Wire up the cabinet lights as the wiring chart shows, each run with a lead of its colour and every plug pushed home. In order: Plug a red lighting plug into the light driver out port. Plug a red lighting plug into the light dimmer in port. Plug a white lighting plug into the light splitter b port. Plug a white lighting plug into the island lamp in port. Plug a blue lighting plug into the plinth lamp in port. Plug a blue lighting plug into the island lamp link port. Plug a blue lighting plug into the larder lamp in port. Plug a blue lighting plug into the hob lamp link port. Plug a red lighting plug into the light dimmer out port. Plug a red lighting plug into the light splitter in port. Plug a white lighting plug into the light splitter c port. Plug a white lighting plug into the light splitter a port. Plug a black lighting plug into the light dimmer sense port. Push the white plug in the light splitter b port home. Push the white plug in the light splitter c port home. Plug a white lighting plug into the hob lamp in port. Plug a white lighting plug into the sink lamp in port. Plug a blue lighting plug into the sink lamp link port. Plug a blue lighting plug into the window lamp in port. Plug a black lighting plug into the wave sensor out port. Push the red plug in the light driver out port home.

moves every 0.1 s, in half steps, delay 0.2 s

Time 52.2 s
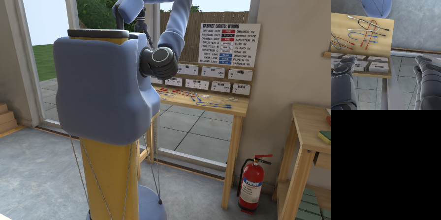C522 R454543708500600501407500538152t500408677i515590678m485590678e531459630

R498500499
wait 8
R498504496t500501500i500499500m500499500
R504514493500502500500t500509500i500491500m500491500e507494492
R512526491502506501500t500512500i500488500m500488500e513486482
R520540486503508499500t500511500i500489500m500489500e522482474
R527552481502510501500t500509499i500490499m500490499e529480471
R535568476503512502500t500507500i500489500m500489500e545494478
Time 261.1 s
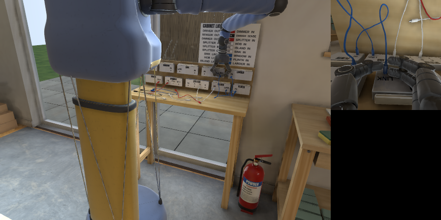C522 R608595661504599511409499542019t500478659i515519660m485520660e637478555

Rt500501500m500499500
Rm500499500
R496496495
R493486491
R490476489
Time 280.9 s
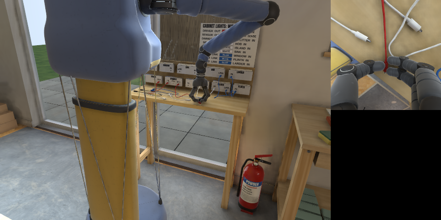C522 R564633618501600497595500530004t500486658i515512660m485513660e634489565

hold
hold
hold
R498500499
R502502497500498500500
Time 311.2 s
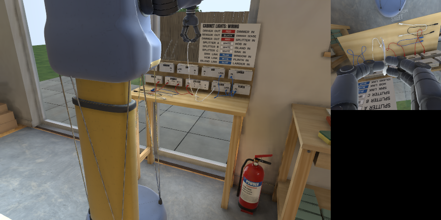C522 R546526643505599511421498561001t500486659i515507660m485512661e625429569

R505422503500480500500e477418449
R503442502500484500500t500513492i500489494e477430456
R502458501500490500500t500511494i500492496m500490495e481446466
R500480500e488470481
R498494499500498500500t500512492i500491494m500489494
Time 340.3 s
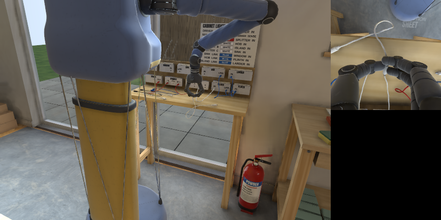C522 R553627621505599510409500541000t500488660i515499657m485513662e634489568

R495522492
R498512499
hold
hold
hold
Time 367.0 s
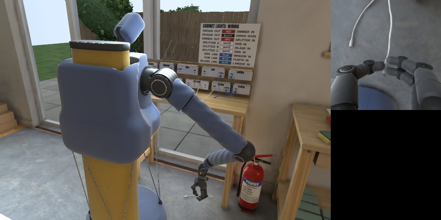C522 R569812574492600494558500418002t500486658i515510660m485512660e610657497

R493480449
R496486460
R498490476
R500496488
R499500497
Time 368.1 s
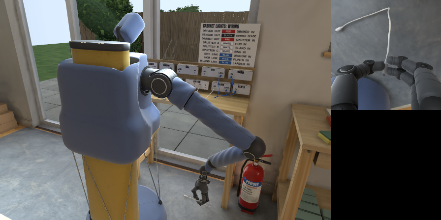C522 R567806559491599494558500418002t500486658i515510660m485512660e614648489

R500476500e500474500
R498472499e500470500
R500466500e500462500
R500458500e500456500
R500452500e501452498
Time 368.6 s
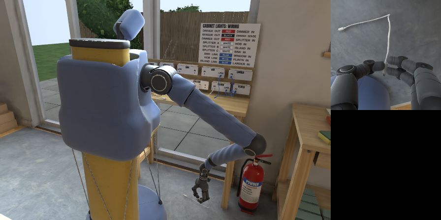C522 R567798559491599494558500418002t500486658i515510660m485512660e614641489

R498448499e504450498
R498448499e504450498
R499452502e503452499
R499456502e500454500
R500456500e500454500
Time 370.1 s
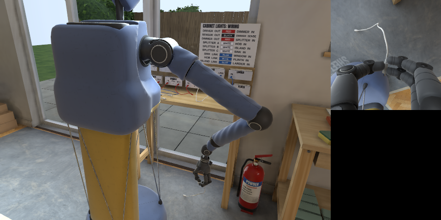C522 R568762559491599494558500418002t500486658i515510660m485512660e614604489

R500454500e501452498
R498456499e501452498
R498456499e501454498
R500458500e501456498
R500458500e501456498
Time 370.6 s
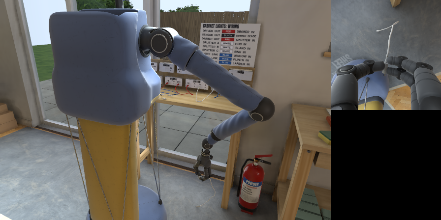C522 R567750559491599494558500418002t500486658i515510660m485512660e614592489

R498458499e501454498
R498454499e503452499
R498458499e501456498
R500458500e501456498
R498458499e500456500
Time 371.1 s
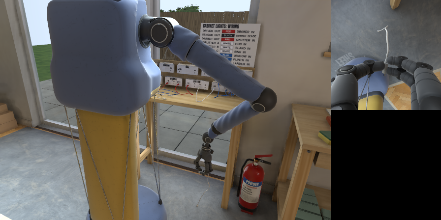C522 R568737559492599494558500418002t500486658i515510660m485512660e614581489

R497458501e500454500
R497456501e500454500
R500454500e501452498
R500456500e501452498
R498456499e501452498
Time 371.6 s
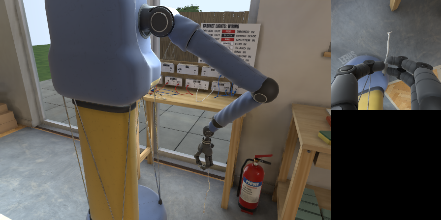C522 R568727559492599494558500418002t500486658i515510660m485512660e614569489

R498456499e501452498
R498456499e501454498
R498454499e503454499
R498458499e503456499
R500464500e500460500
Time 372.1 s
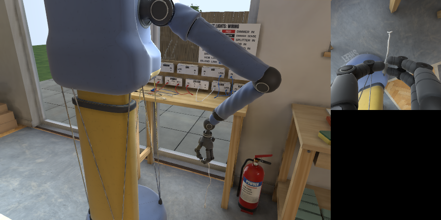C522 R568714559491599494558500418002t500486658i515510660m485512660e614557489

R499472502e497464501
R497476501e496470500
R498482499e498478499
R499490497
hold
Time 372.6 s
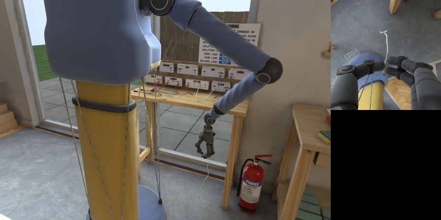C522 R567707559491599494558500418002t500486658i515510660m485512660e613549489

hold
hold
hold
hold
Re511488513
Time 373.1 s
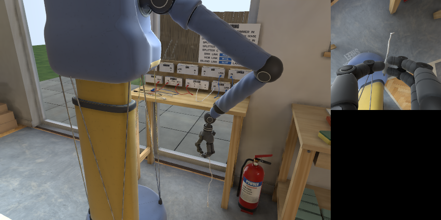C522 R568706559491599494558500418002t500486658i515510660m485512660e614549489

Re517482522
Re520480526
Re518482525
R500498500e518482525
Re516482524
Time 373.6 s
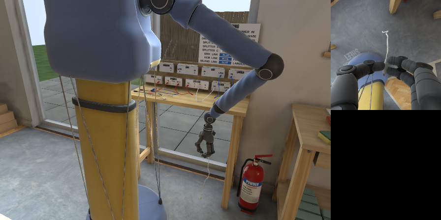C522 R568706559492599494558500418002t500486658i515510660m485512660e617545494

Re515484525
Re515484523
Re514486524
Re514484527
R497500498e513486526
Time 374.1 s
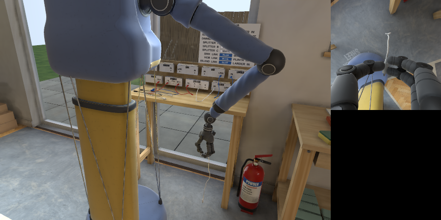C522 R568706559492599494558500418002t500486658i515510660m485512660e621542501

Re511488525
Re513486526
Re512486528
Re511486525
Re511486525
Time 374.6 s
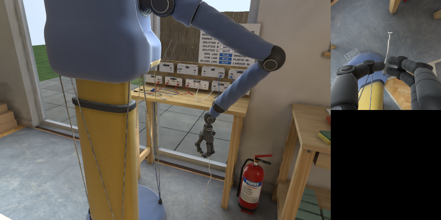C522 R568706559492599494558500418002t500486658i515510660m485512660e624538508

Re510486527
Re510486527
Re509486528
Re509488528
Re509488528
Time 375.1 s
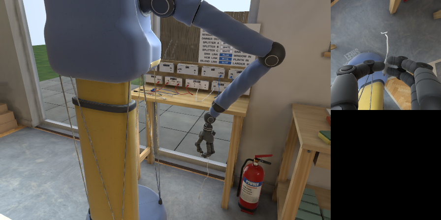C522 R568706559492599494558500418002t500486658i515510660m485512660e626535516

Re508488530
Re508486530
hold
hold
Re501496505
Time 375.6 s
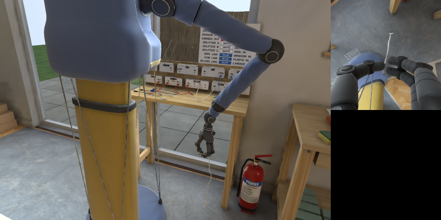C522 R568706559492599495558500418002t500486658i515510660m485512660e628533523

hold
R500500500
hold
hold
hold
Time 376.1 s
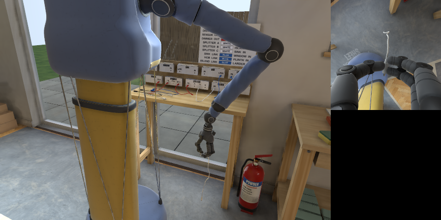C522 R568706559492599494558500418002t500486658i515510660m485512660e628532524

hold
hold
hold
hold
hold
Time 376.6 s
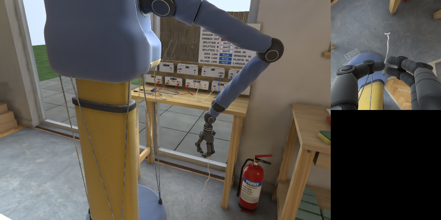C522 R568706559492599494558500418002t500486658i515510660m485512660e628532524

hold
hold
hold
hold
hold
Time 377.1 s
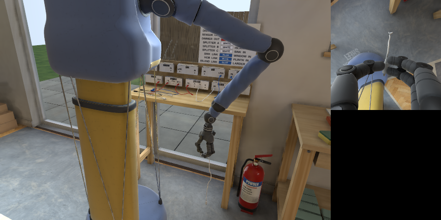C522 R568706559492599494558500418002t500486658i515510660m485512660e628532524

hold
hold
hold
hold
hold
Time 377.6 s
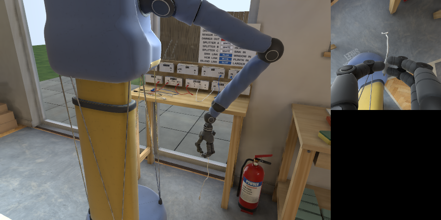C522 R568706559492599494558500418002t500486658i515510660m485512660e628532524

hold
hold
hold
hold
hold
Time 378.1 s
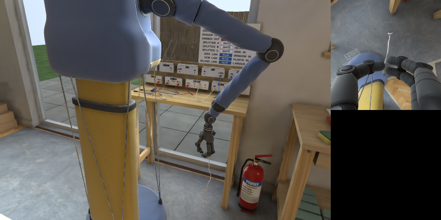C522 R568706559492599494558500418002t500486658i515510660m485512660e628532524

hold
hold
hold
hold
hold
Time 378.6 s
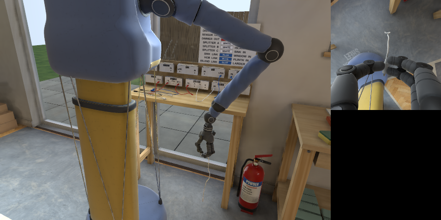C522 R568706559492599494558500418002t500486658i515510660m485512660e628532524

hold
hold
hold
hold
hold
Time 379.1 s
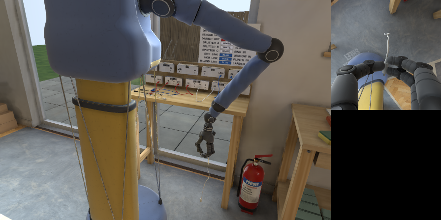C522 R568706559492599494558500418002t500486658i515510660m485512660e628532524

hold
hold
hold
hold
hold
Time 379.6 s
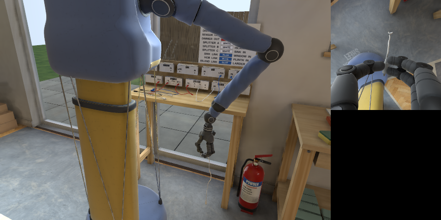C522 R568706559492599494558500418002t500486658i515510660m485512660e628532524

hold
hold
hold
hold
hold
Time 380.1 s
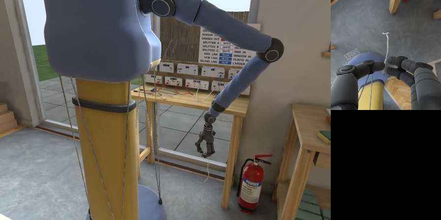C522 R568706559492599494558500418002t500486658i515510660m485512660e628532524

hold
hold
hold
hold
hold
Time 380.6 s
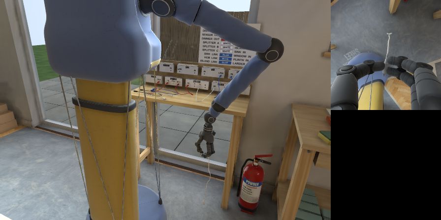C522 R568706559492599494558500418002t500486658i515510660m485512660e628532524

hold
hold
hold
hold
hold
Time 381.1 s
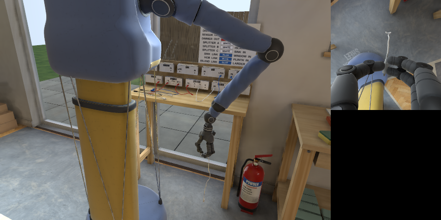C522 R568706559492599494558500418002t500486658i515510660m485512660e628532524

hold
hold
hold
hold
hold
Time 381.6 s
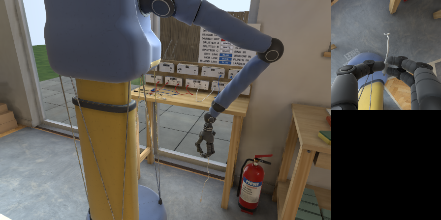C522 R568706559492599494558500418002t500486658i515510660m485512660e628532524

hold
hold
hold
hold
hold
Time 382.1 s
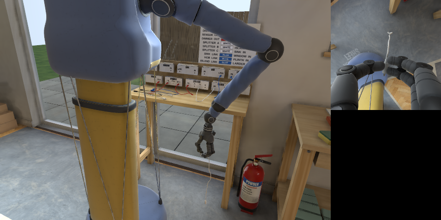C522 R568706559492599494558500418002t500486658i515510660m485512660e628532524

hold
hold
hold
hold
hold
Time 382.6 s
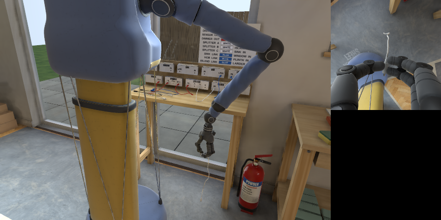C522 R568706559492599494558500418002t500486658i515510660m485512660e628532524

hold
hold
hold
hold
hold
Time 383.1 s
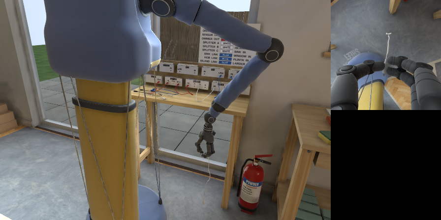C522 R568706559492599494558500418002t500486658i515510660m485512660e628532524

hold
hold
hold
hold
hold
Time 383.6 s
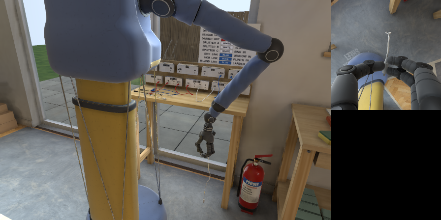C522 R568706559492599494558500418002t500486658i515510660m485512660e628532524

hold
hold
hold
hold
hold
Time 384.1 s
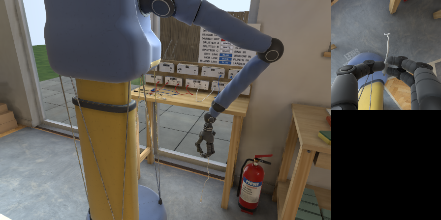C522 R568706559492599494558500418002t500486658i515510660m485512660e628532524

hold
hold
hold
hold
hold
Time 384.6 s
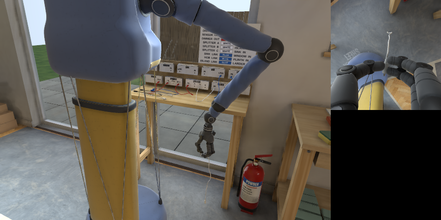C522 R568706559492599494558500418002t500486658i515510660m485512660e628532524

hold
hold
hold
hold
hold
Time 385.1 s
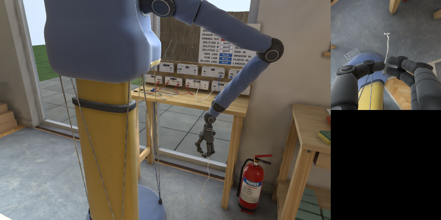C522 R568706559492599494558500418002t500486658i515510660m485512660e628532524

hold
hold
hold
hold
hold
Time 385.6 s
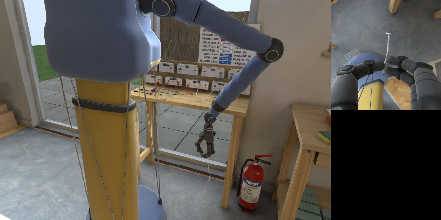C522 R568706559492599494558500418002t500486658i515510660m485512660e628532524

hold
hold
hold
hold
hold
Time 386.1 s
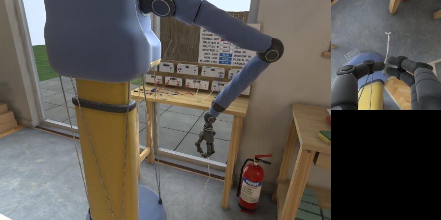C522 R568706559492599494558500418002t500486658i515510660m485512660e628532524

hold
hold
hold
hold
hold
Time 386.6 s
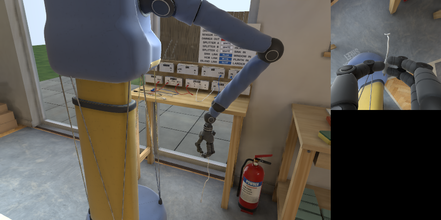C522 R568706559492599494558500418002t500486658i515510660m485512660e628532524

hold
hold
hold
hold
hold
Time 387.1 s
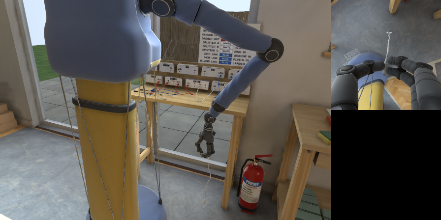C522 R568706559492599494558500418002t500486658i515510660m485512660e628532524

R498494499500504500500
R500488500500510500500
R503478499500516500500
R504468500500524500500
R506454501499536502500
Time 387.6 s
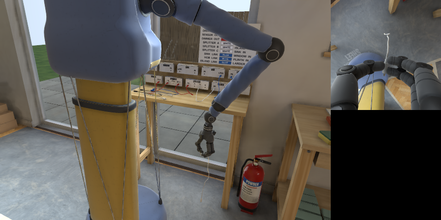C522 R568703559491599495552500415002t500486658i515510660m485512660e629530522

R507440500497546501500
R510430499497554501500
R512422500499562502500
R512418500499564502500
R512416500498564503500
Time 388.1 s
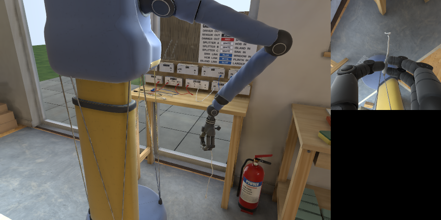C522 R571686559489599499510500401002t500486658i515510660m485512660e632518510

R513416501498564503500
R513416501499564502500
R513420501499564502500
R515420502501564503500
R518428501501556503500
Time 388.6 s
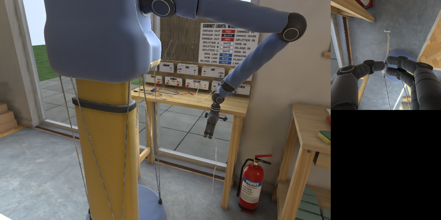C522 R574666560488599505458499409002t500486658i515510660m485512660e633501494

R520432502499550502500
R525428505499546502500
R532416509500544500500
R541406510500546500500
R547404511500548500500
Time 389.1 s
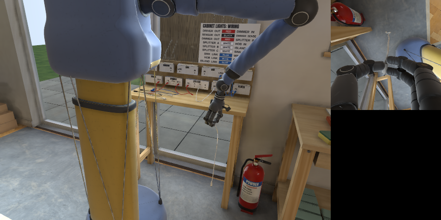C522 R581643561490599511417498444002t500486658i515510660m485512660e631485481

R550404513500548500500e478444443
R549404515498550499500e476456446
R547406518498550499500e476464451
R544406524500546500500
R537414524499536502500
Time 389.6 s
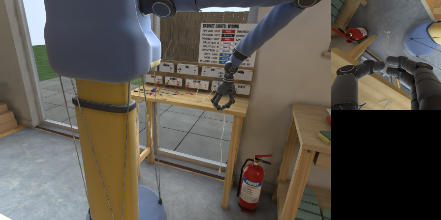C522 R593619564496599514402498482002t500486658i515510660m485512660e625470467

R532416528497528501500
R531416534498520499500
R532408540498516499500
R529404545498514499500
R526404550498514499500
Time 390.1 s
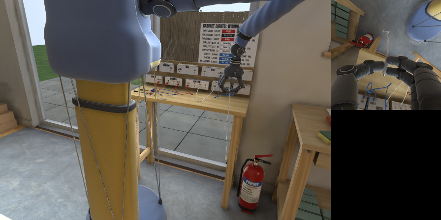C522 R604593573500599515401498512002t500486658i515510660m485512660e622466462

R525404552498514499500
R523404551498512499500
R523406551498512499500
R524410549498514499500
R516438535
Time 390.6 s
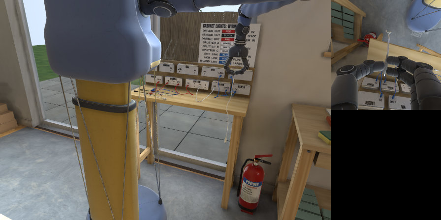C522 R611566586502599515403498525002t500486658i515510660m485511660e626469468

R505470519500504500500
R501486510
R500486507500502500500
R502486508e502496513
R502486508498502499500e504488509
